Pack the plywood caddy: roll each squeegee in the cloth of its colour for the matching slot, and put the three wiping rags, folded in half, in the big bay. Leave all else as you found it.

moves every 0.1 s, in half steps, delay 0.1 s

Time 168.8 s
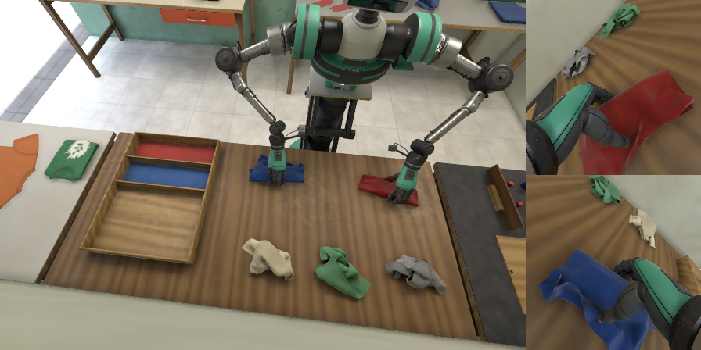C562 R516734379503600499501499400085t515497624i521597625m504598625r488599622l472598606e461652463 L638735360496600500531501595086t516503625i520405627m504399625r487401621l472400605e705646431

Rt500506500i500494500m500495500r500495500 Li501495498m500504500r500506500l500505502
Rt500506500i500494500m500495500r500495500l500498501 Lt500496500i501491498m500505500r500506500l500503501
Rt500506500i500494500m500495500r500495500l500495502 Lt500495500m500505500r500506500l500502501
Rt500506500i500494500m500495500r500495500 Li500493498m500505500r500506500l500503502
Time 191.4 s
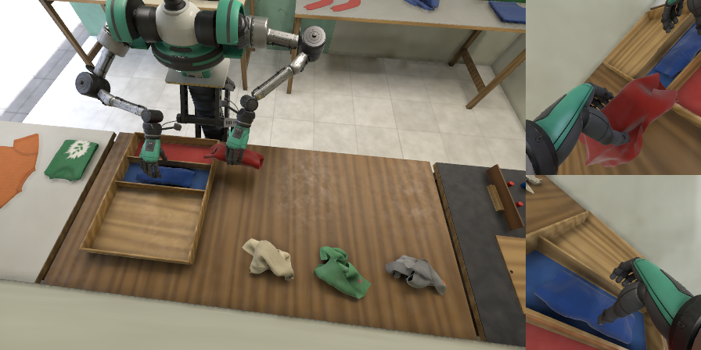C562 R386714372498598481489481403072t513493624i522580626m504581625r487579622l472580609e314671449 L464703384496599491541510591070t518498625i521408628m504416627r487418621l472416609e541635462

R459470505 L438498509496498501500r500501500
R453468508503500500500 L429496509496498501500
R448468508 L425498511
R446468509 L424498509496498501500r500499500
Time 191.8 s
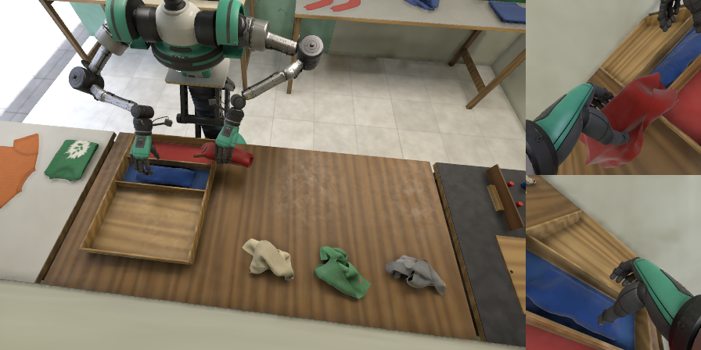C562 R378708373498598482489482402072t513493624i522580626m504581625r487579622l472580609e307666454 L452703386495599488539513591070t518498625i521408628m504416627r487418622l472416609e537641452

R445472508e461466529 L424500509
R446476509e462464530 L425498511496498501500
R444478509503498500500 L425500511496498501500r500501500
R442480511 L425500511494498500500e451538441
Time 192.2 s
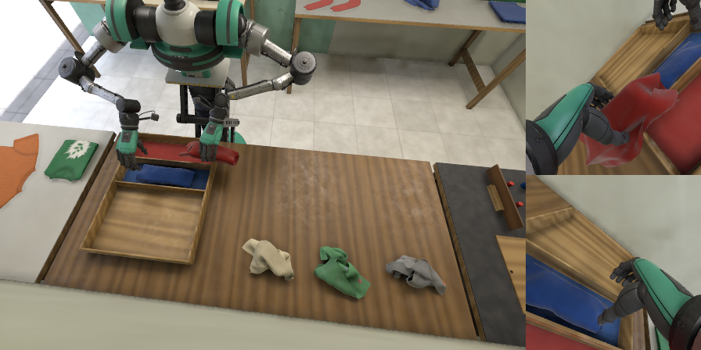C562 R367702375498598482489482402072t513493624i522580626m504581625r487579622l472580609e299660460 L436703388494599485538516591070t518498625i521408628m504416627r487417621l472416609e529649440

R442482513504496499500 L425500511493498499500e444540443
R441484515504496499500 L424500509492500500500r500499500e438538446
R439482516503496500500 L424502512492500500500e436540451
R439484519503496500500 L425504511492498500500e430538454
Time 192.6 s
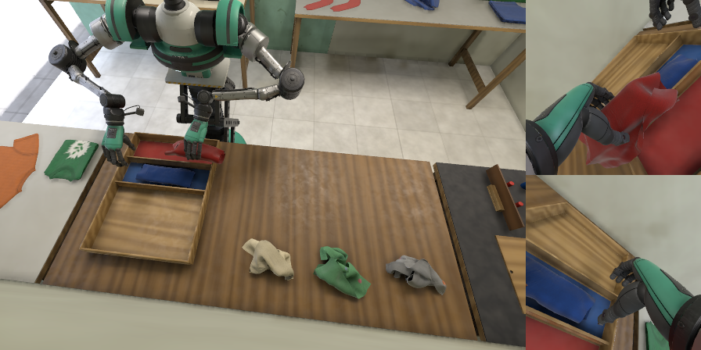C562 R354699378499599485492485402072t513493624i522580626m504581625r487579622l472580609e293652469 L420703390494598480537520591070t518498625i521408628m504416627r487418622l472416609e517657429

R438486521504496501500 L425504511493498502500r500501500
R437488522504496501500 L425506511493498502500
R435488523504496499500 L425506511493498499500
R435490523504496499500 L427504509493498499500r500499500
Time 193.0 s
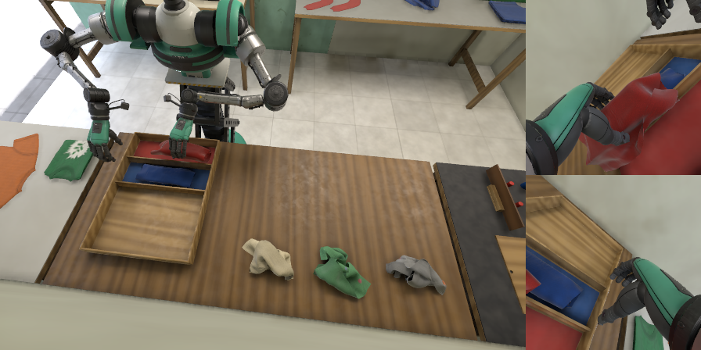C562 R342696382499599487495487401072t513493624i522580626m504581625r487579622l472580609e288643480 L405704392494597475536525590070t518498625i521408628m504416627r487418622l472416609e501665422

R442492522 L436504508493498502500e432518478
R452494518503498500500 L448504508493500502500
R465496513 L462502505r500501500
R476498507 L473500505497500500500
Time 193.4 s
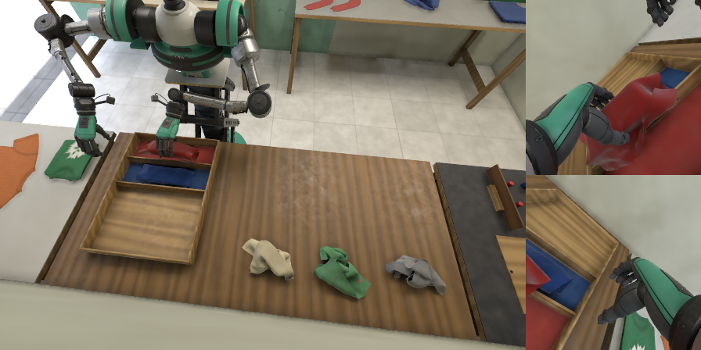C562 R330695387500599489497489401072t513493624i522580626m504581625r487579622l472580609e286635489 L393705393495595470535530589070t518498625i521408628m504416627r487417622l472416609e489668419

R489500506500498500500 L487500502
L496500501
Lr500499500
hold
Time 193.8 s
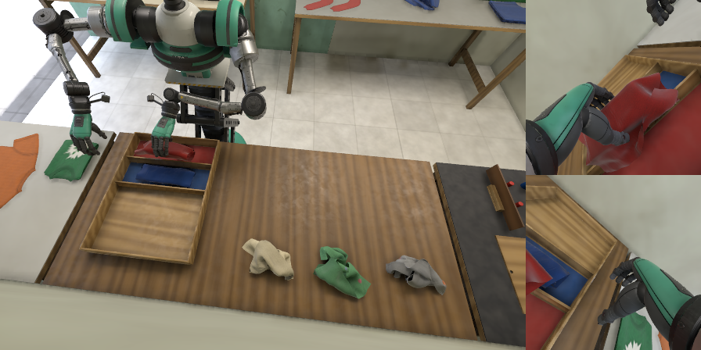C562 R328695388500599489498489401072t513493624i522580626m504581625r487579622l472580609e286634490 L390706394495595470535530589070t518498625i521408628m504416627r487418622l472416609e487669418

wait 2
Lr500501500
L501502501
L501506501497498500500
L503514500494498500500r500499500
L503518500493500502500
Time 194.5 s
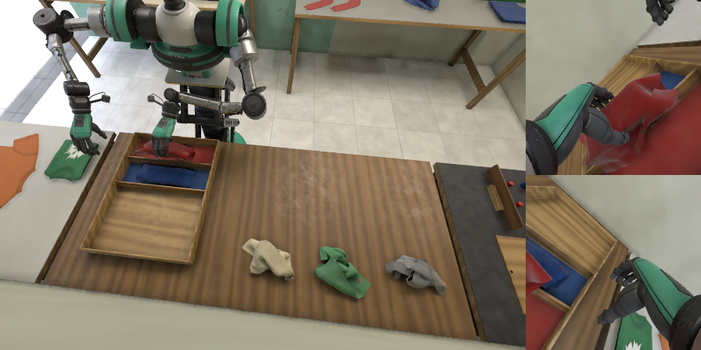C562 R328695388500599489498489401072t513493624i522580626m504581625r487579622l472580609e286634490 L390707394495595468534531589070t518498625i521408628m504416627r487418622l472416609e487670419

L503522500493498502500
L503524500490498502500r500501500
L501528501490498502500
L501530504490500502500
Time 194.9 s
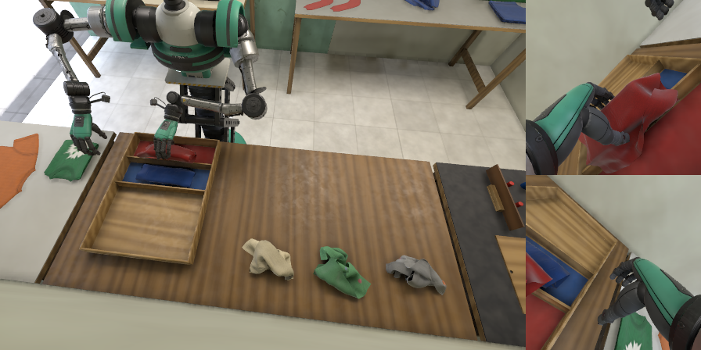C562 R328695388500599489498489401072t513493624i522580626m504581625r487579622l472580609e286634490 L391712393494593463533537587070t518498625i521408628m504416627r487418622l472416609e487672421

L501530504490500502500r500499500e497508506
L500528506490500502500
L500526506
L502524510496500501500r500501500
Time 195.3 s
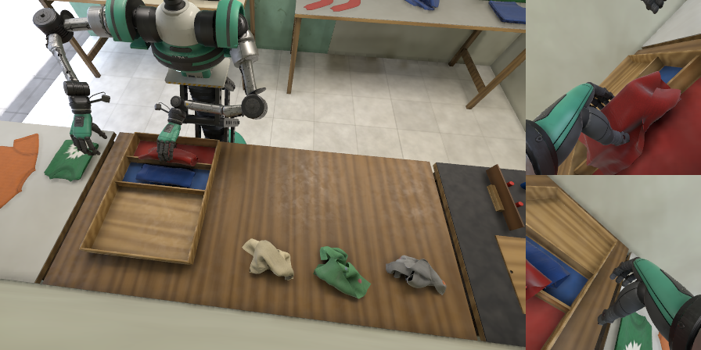C562 R328694388500599489498489401072t513493624i522580626m504581625r487579622l472580609e286634490 L391718394493590457532543584070t518498625i521408628m504416627r487417622l472416609e487674422

L503520514497500500500
L503518520
L502518524r500499500
L503518525
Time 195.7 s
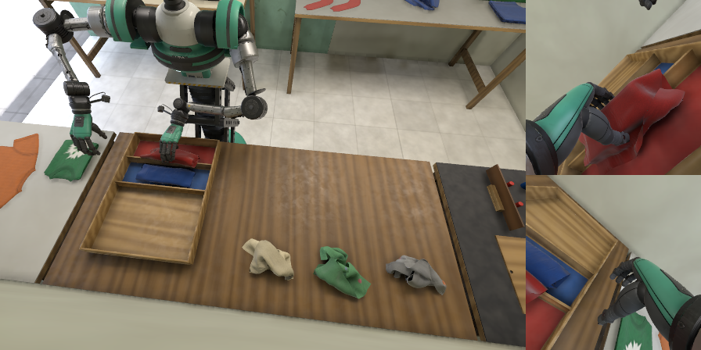C562 R328695388500599489498489401072t513493624i522580626m504581625r487579622l472580609e286634490 L391722397493589456532544584070t518498625i521408628m504417627r487418622l472416609e486677424

L503516525503500500500
L502516524506500500500r500501500
L502512518506500500500e497502503
L502510516504500499500e497500500
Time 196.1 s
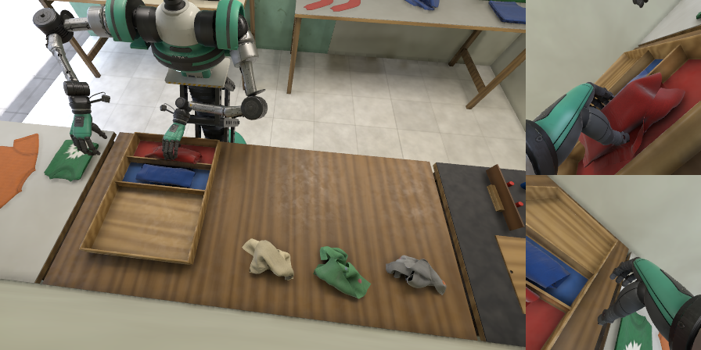C562 R328695388500599489498489401072t513493624i522580626m504581625r487579622l472580609e286634490 L392726402493590458532542585070t518498625i521408628m504416627r487418622l472416609e486679426

L502506513504500499500
L502506510504500499500r500499500
hold
hold
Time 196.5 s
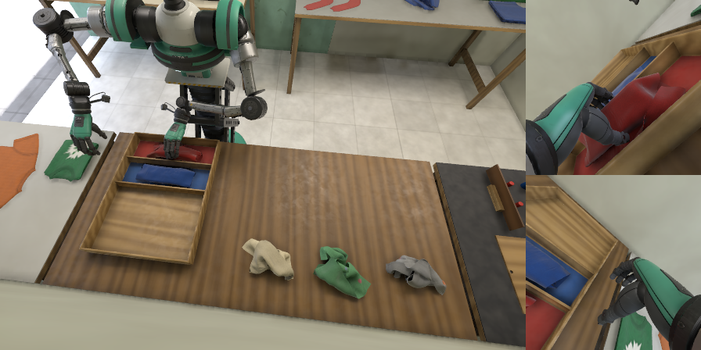C562 R328695388500599489498489401072t513493624i522580626m504581625r487579622l472580609e286634490 L392727404494591460533540586070t518498625i521408628m504416627r487418622l472416609e486679426

hold
Lr500501500
L500496500
L499494496
L498488490499500501500r500499500
L500482486497500500500
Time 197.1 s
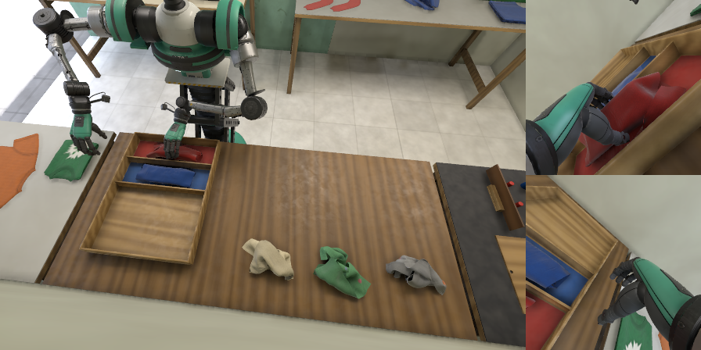C562 R328695388500599489498489401072t513493624i522580626m504581625r487579622l472580609e286634490 L392727404494591460533540586070t518498625i521408628m504416627r487418622l472416609e486678426

L500476483497500500500
L498472479496500501500r500501500
L497470475
L497470475
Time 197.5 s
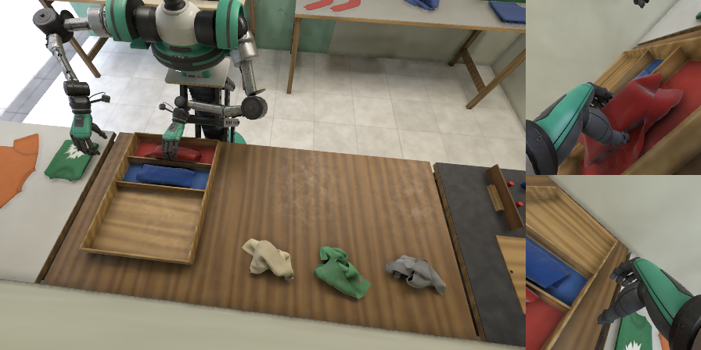C562 R328695388500599489498489401072t513493624i522580626m504581625r487579622l472580609e286634490 L391722400493590458533542585070t518498625i521408628m504416627r487418622l472416609e487676424

L497468475501500499500r500499500e500480483
L498466476503500500500
L497464475503500500500
L498468473506500500500r500501500
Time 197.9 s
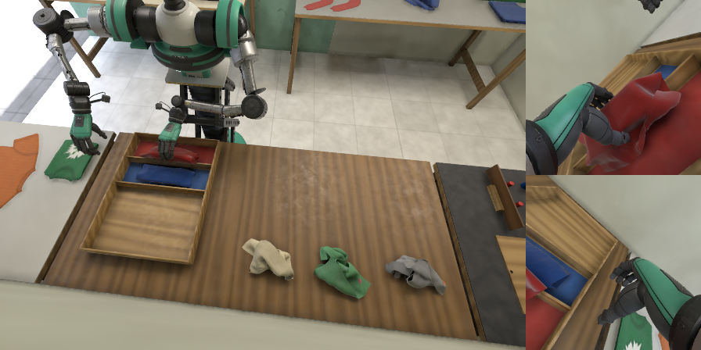C562 R328695388500599489498489401072t513493624i522580626m504581625r487579622l472580609e286634490 L391716395493591459532541585070t518498625i521408628m504416627r487417622l472416609e487673421

L497470472
L498474470503500500500
L495480468503500500500r500499500
L497482463
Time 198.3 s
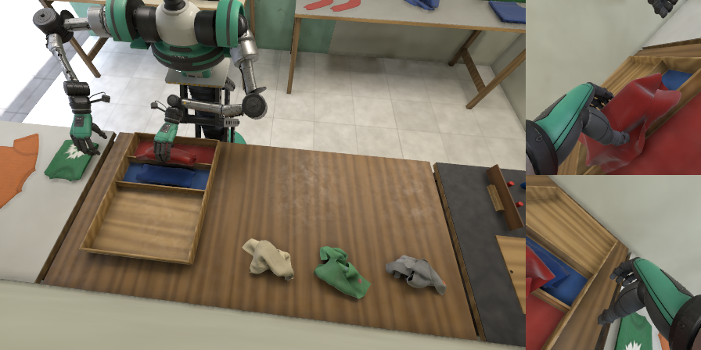C562 R328695388500599489498489401072t513493624i522580626m504581625r487579622l472580609e286634490 L390710389494592462533538586070t518498625i521408628m504416627r487418622l472416609e487670420

L495486462e497482489
L497488460501500499500r500501500
L497496463500500500500
L497506463497500500500
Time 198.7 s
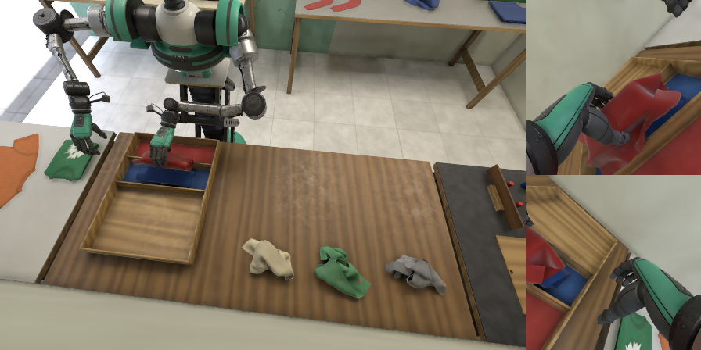C562 R328694388500599489498489401072t513493624i522580626m504581625r487579622l472580609e286634490 L389708381494593463533537587070t518498625i521408628m504416627r487418622l472416609e486667418

L498518470494500500500r500499500
L498526484493500502500
L500530503493500502500
L502530518493500502500r500501500
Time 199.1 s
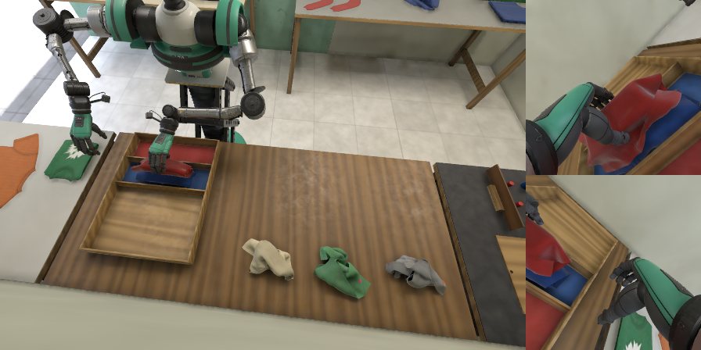C562 R328695388500599489498489401072t513493624i522580626m504581625r487579622l472580609e286634490 L389712376494591460533540586070t518498625i521408628m504416627r487417622l472416609e486669419

L503526528493500502500e500514508
L505518535e502510507
L505514538497500500500
L505512538r500499500
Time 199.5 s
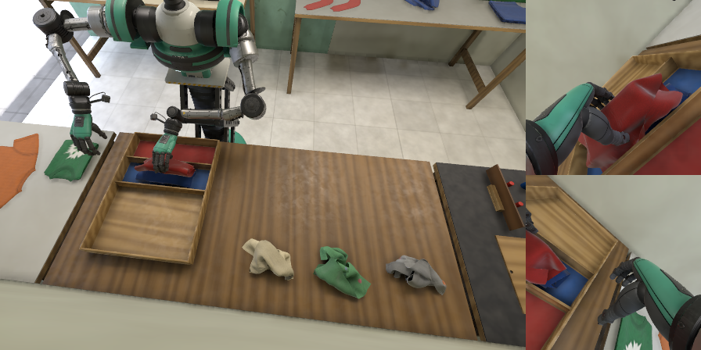C562 R328695388500599489498489401072t513493624i522580626m504581625r487579622l472580609e286634490 L389717381493590456532544584070t518498625i521408628m504416627r487418622l472416609e486672421

L505512538497500500500
L505510538
L505512541499500499500
L503512537r500501500e499510507
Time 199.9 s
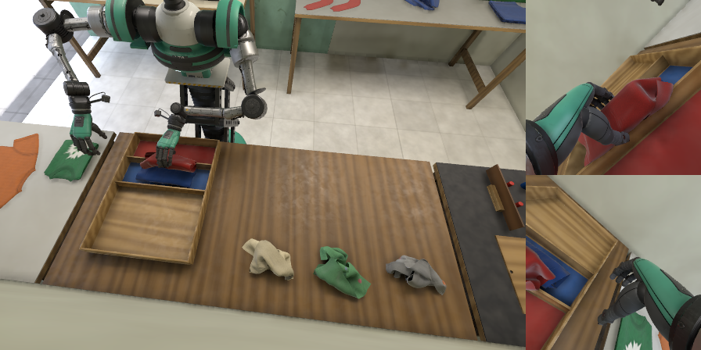C562 R328695388500599489498489401072t513493624i522580626m504581625r487579622l472580609e286634490 L390719389493589455532545583070t518497625i521408628m504416627r487417622l472416609e487675423

L503514537497500500500e496510507
L503514537e497512509
L503516537500500500500r500499500e499514510
L505518535504500499500e499512510
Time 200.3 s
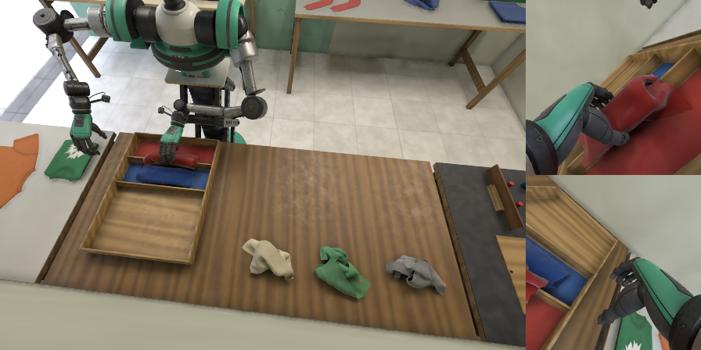C562 R328695388500599489498489401072t513493624i522580626m504581625r487579622l472580609e286634490 L391722397493588453532546583070t518497625i521408628m504416627r487418622l472416609e486677425

L503518531506500500500
L503516525506500500500r500501500
L503512520506500500500
L502508516506500500500
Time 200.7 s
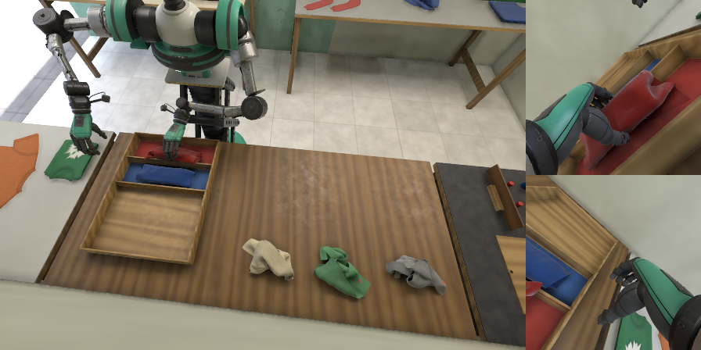C562 R328694388500599489498489401072t513493624i522580626m504581625r487579622l472580609e286634490 L392726403493590457532543584070t518497625i521408628m504416627r487418622l472416609e487679427

L500506508504500499500
L500502503r500499500
hold
hold
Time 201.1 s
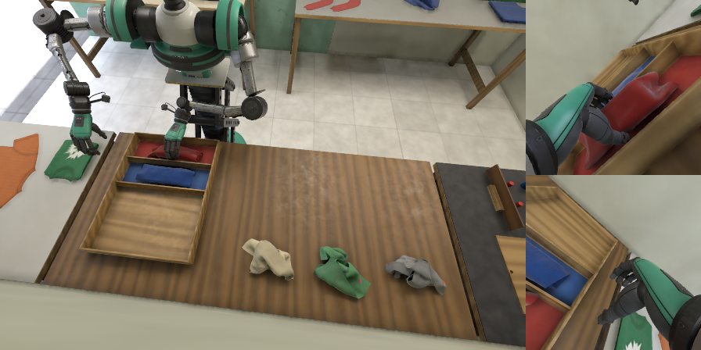C562 R328695388500599489498489401072t513493624i522580626m504581625r487579622l472580609e286634490 L392727404494591459533541585070t518497625i521408628m504416627r487417622l472416609e487680427

hold
Lr500501500
hold
L500500503
hold
L500502506503500500500r500499500
L502504507506500500500
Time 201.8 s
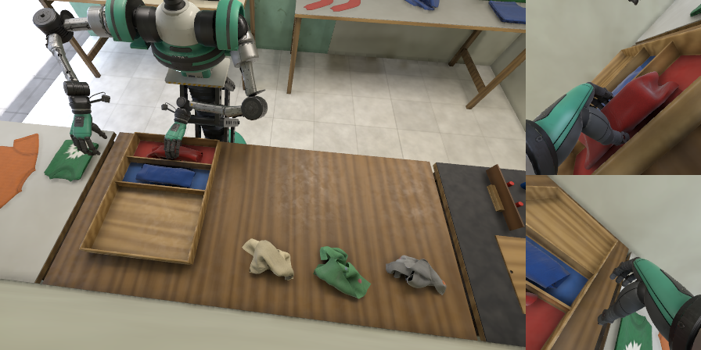C562 R328695388500599489498489401072t513493624i522580626m504581625r487579622l472580609e286634490 L392728405494591459533540585070t518497625i521408628m504416627r487418622l472416609e487680427

L502506507506500500500
L500506506506500500500r500501500
L501506504506500500500
L500504503506500500500
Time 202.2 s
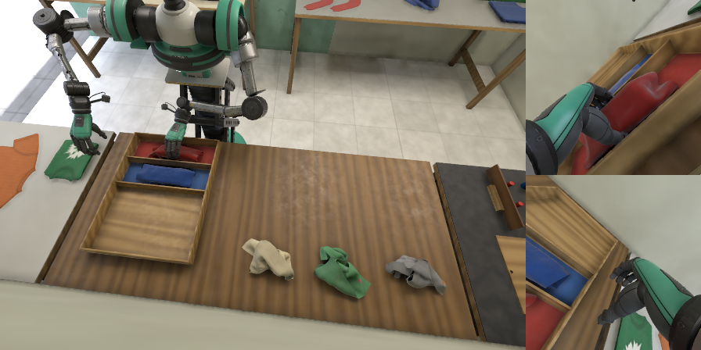C562 R328695388500599489498489401072t513493624i522580626m504581625r487579622l472580609e286634490 L392729406494593463533537587070t518497625i521408628m504416627r487418622l472416609e487680428

L500504503504500499500r500499500
L500504503504500499500
hold
L500500500503500500500r500501500
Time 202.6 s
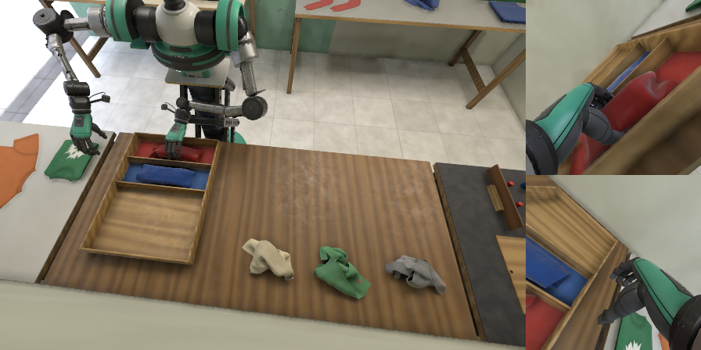C562 R328695388500599489498489401072t513493624i522580626m504581625r487579622l472580609e286634490 L392730407494594466533534588070t518497625i521408628m504416627r487417622l472416609e487681428

hold
hold
L501500499r500499500
Lt496503500i500496499m501497499r500495500l501500500
Lm501495499
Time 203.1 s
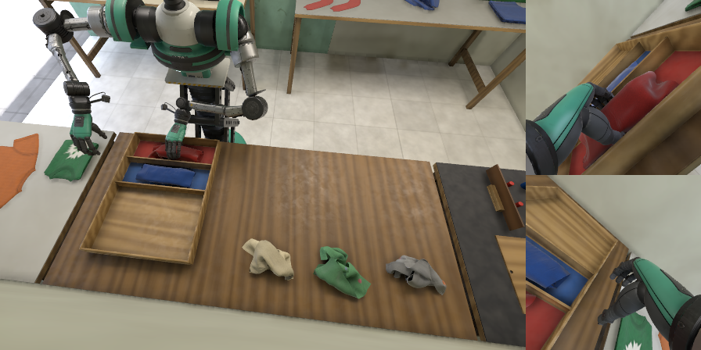C562 R328695388500599489498489401072t513493624i522580626m504581625r487579622l472580609e286634490 L392730406494594467533533588071t518498625i521408627m504416627r487417622l472416609e487680428

Lt495505499i500496499r500496500
Lt496506498i500496499m500496499
Lt497504498i500497499
Lt498501499
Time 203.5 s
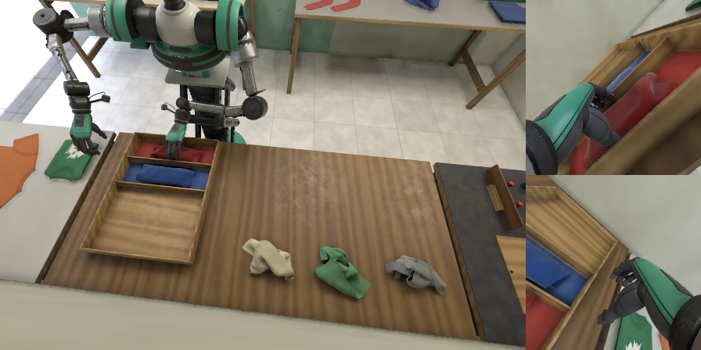C562 R328695388500599489498489401072t513493624i522580626m504581625r487579622l472580609e286634490 L392730406494594467533533588082t512503624i521402626m504411625r487413622l473416609e487680428

Lt500499500
hold
Lt502499501
Lt501499501
Lt501498501
Lt502497501
Lt502497500
Lt502497500
Lt501499499
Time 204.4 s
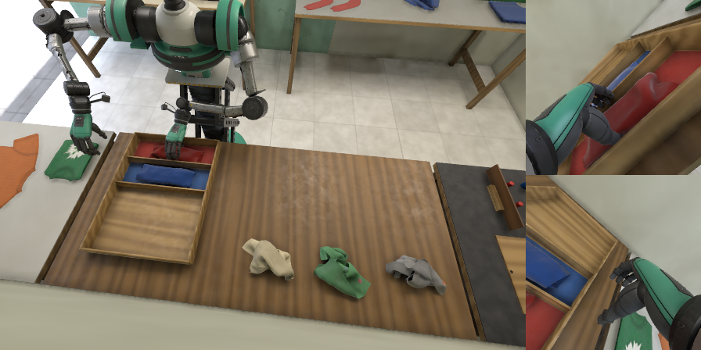C562 R328695388500599489498489401072t513493624i522580626m504581625r487579622l472580609e286634490 L392730406494594467533533588078t514499625i521402626m504410625r487413622l473416609e487680428

Lt500501500
L500494500t499502500
L500488500t499502500
L500480500e500492492
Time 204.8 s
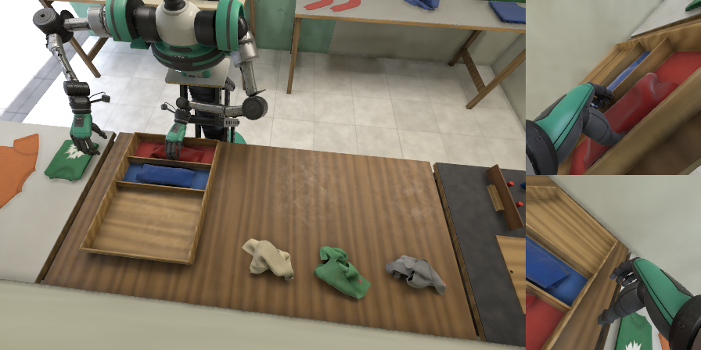C562 R328695388500599489498489401072t513493624i522580626m504581625r487579622l472580609e286634490 L392729406494594466533533588079t514500624i521402626m504410625r487413622l473416609e487680428

L500472503e498490490
L499464501e500490492
L500460500e500490492
L500458500
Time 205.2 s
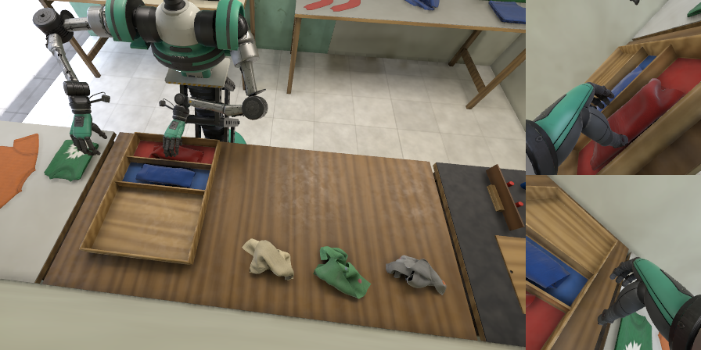C562 R328694388500599489498489401072t513493624i522580626m504581625r487579622l472580609e286634490 L392722407494594467533533588080t514500624i521402626m504410625r487413622l473416609e487678426

L501458499
L500462497
L500468497
L499476499
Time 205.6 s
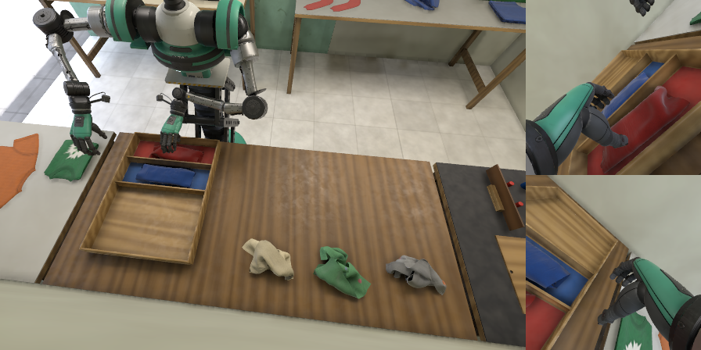C562 R328695388500599489498489401072t513493624i522580626m504581625r487579622l472580609e286634490 L392715406494594466533533588080t514500624i521402626m504410625r487413622l473416609e487677424

L500484500
L500492500
hold
hold
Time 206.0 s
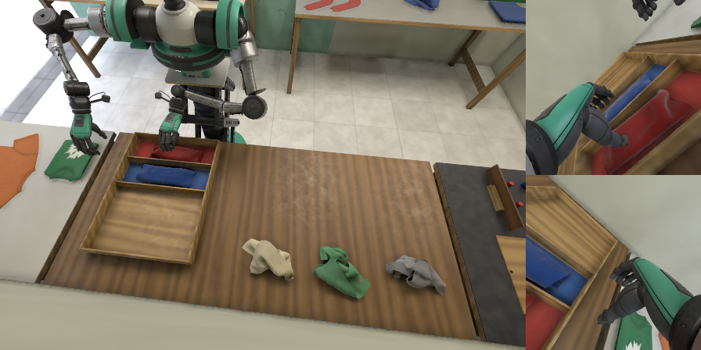C562 R328695388500599489498489401072t513493624i522580626m504581625r487579622l472580609e286634490 L392713406494594467533533588080t514500624i521402626m504410625r487413622l473416609e487676424

hold
R508502489t502505500i499502500m500501500r500503500l500504500 L508492491501500501500t501494500i500505500m500505500r500505500l499500500
R518504476t502510500 L517484483t501489500i500510500
R529504459499500499500t502511500 L526476470504498501500t501489500i500511500m500505500e532474493
R538506447t501510500 L535470459507498501500t501495500i500510500m500504500e541468492
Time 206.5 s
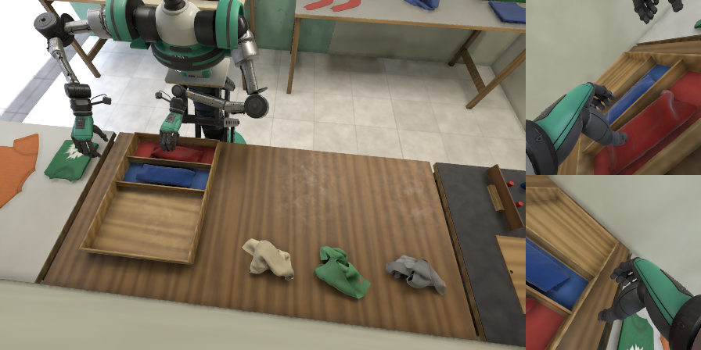C562 R331695383500599489498489401065t515502625i521582626m504581625r487582622l472584609e287638485 L395710403494595468532532589064t515492624i521411626m504415625r487417622l472416609e491674424

R547508437499498496500t500507500 L543464444510498504500t501500500i500499500m500501500e552462495
R553510431t500504500i500497499m500499499 L550464437510498504500t500494500i500501500m500503500e558462501
R551506433497498497500t500501500i500500499m500501500 L550470429510496504500t500498500i500501500m500501500e555460504
R547506440497498497500t500501500i501500500m500501500 L547478426509496503500e548462505
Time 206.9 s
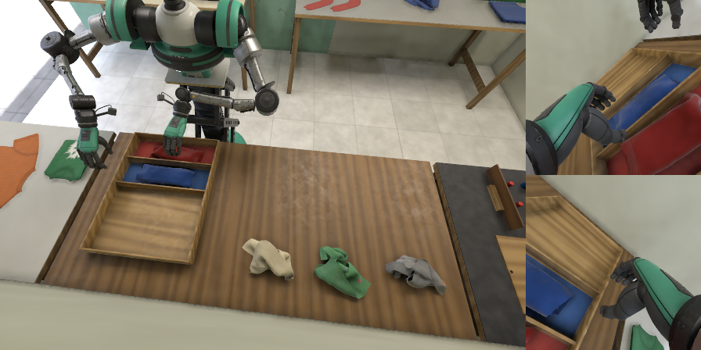C562 R341697370503599488498488401057t515508625i521580625m504581625r487582622l472584609e291649470 L404704390492596475530527592056t515487624i521414626m504418625r487418622l472416609e502666423

R542506446497498497500t500509499i500497500m500498500 L544488423509496503500i500504500
R540508450t500502500i500501500m500500501 L544490420506498503500
R539508451497498497500t500503500i500499500m500499500 L544492417506498503500t500493500m500502500
R538506453t500499500i500503500m500501500 L543492416506498503500t500501500i500501500m499500500
